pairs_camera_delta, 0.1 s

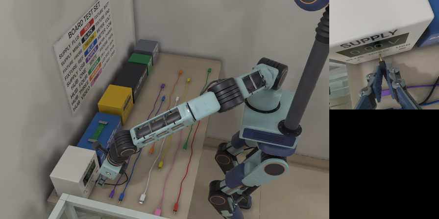R -241 272 1194, -41 58 70, 25 -67 70, 11. Base. Camera 1074, 0 -73 -68

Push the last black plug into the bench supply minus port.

position x=-7 y=-1 z=+1 rotation rx=-0.1 ry=-0.1 rz=+0.0 grip=-11 | base forward=+0 left=+0 turn_left=+0.0
